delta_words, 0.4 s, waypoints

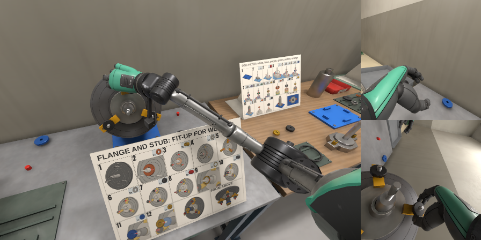R -197 262 485, -30 42 86, -93 -31 -18, 36, tips 17 22 124, 24 72 125, 6 74 125, -10 43 56, -22 41 51. L -640 401 254, -3 51 86, 90 38 -19, 52, tips 16 -13 124, 24 -80 125, 6 -81 125, -10 -40 66, -21 -39 60. Base. Head -18 40. Camera 565, 1 66 75, 100 -1 0

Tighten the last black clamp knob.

R right 1 away 1 tipaway 13 ccw 19 tipright 39 open 14t499493500i499508500m500505500r500497505l500499504 L right 0 open 1t500500500i500500500m500500500r500500499l499500499 B500500500
